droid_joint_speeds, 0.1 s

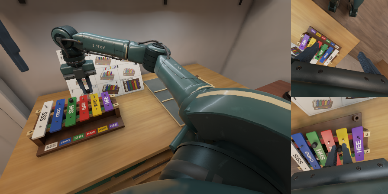R joints 95 33 -81 74 -89 103 66, 549 -202 153, -2 -1 -100, -41 -91 2, 15. L joints 144 11 -102 82 -38 98 -111, 353 -2 369, 0 0 -100, 0 100 0, 110. Torso joints 339. Base. Head -48 38. Camera 87 -64 439, 52 -59 -62, -75 -67 0

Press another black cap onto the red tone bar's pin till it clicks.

[-0.09, -0.24, -0.05, -0.27, -0.08, -0.13, -0.04, 0.93, 0.00, -0.01, 0.00, -0.01, 0.00, 0.00, 0.01, 0.00, 0.000, 0.000, 0.000, 0.00, 0.00, 0.00]
